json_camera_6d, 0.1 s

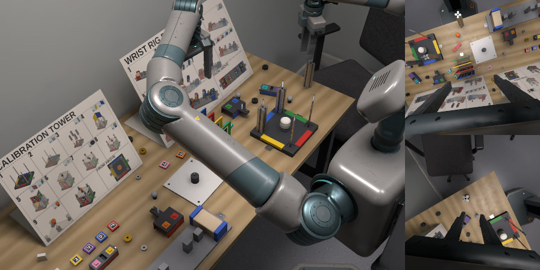R 384 -305 1789, 2 70 71, 23 69 -69, 44. L -34 -159 1507, 3 70 71, -73 50 -46, 128. Base. Camera 1275, -3 -70 -71
{"right": {"position": [0.384, -0.305, 1.789], "rotation": [0.972, -0.181, 0.151, 0.235, 0.686, -0.689], "gripper": 0.044}, "left": {"position": [-0.034, -0.159, 1.507], "rotation": [0.680, 0.510, -0.526, -0.733, 0.498, -0.464], "gripper": 0.128}, "base": [0.000, 0.000, 0.000]}

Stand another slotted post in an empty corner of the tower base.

{"right": {"position": [0.416, -0.319, 1.832], "rotation": [0.926, -0.285, 0.246, 0.376, 0.654, -0.656], "gripper": 0.044}, "left": {"position": [-0.034, -0.158, 1.507], "rotation": [0.680, 0.510, -0.527, -0.733, 0.499, -0.463], "gripper": 0.128}, "base": [0.000, 0.000, 0.000]}
